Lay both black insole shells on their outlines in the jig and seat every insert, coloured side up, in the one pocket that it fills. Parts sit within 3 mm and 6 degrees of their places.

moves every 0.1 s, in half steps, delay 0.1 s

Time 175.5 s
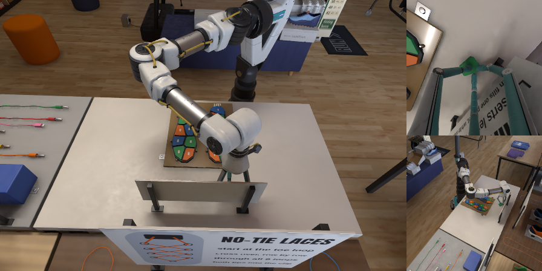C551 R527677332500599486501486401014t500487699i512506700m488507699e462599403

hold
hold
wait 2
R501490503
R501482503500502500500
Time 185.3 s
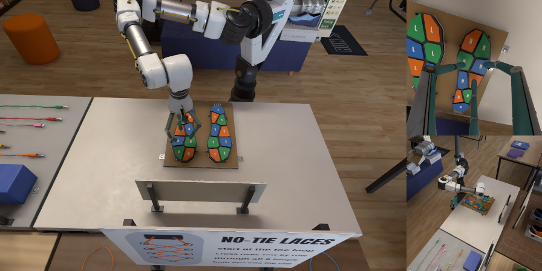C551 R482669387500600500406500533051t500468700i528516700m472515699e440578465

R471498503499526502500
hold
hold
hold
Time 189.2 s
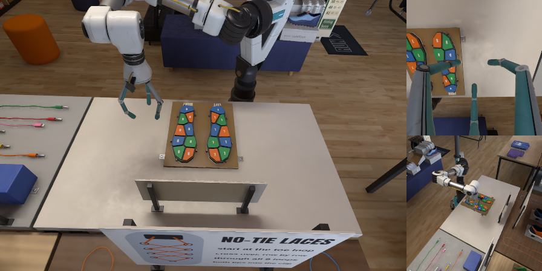C551 R454641390500600500415500553077t500455700i539522700m461523699e444569480

hold
hold
hold
hold
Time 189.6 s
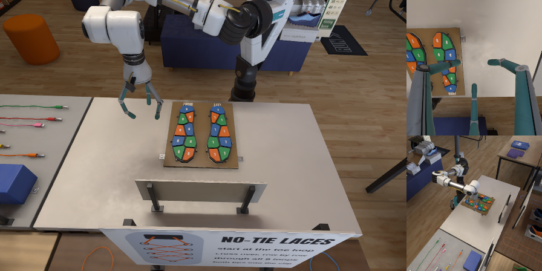C551 R454641390500600500415500553077t500455700i539522700m461523699e444569480

done
